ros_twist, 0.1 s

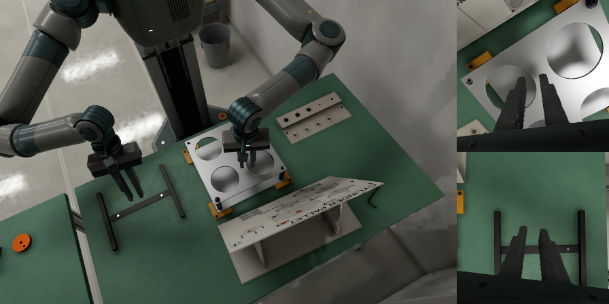R 569 -317 179, 34 -5 -94, -15 -99 0, 20. L 608 30 122, 1 0 -100, -40 -92 0, 22. Base. Camera 1015 -162 1013, -46 15 -87, 44 90 -7

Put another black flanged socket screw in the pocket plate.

right_twist: {linear: {x: -0.001, y: -0.003, z: 0.000}, angular: {x: 0.00, y: 0.00, z: 0.00}}
right_gripper: {position: 0.020}
left_twist: {linear: {x: -0.112, y: 0.269, z: -0.009}, angular: {x: 0.01, y: 0.01, z: 0.32}}
left_gripper: {position: 0.022}
cmd_vel: {linear: {x: 0.000, y: 0.000}, angular: {z: 0.00}}
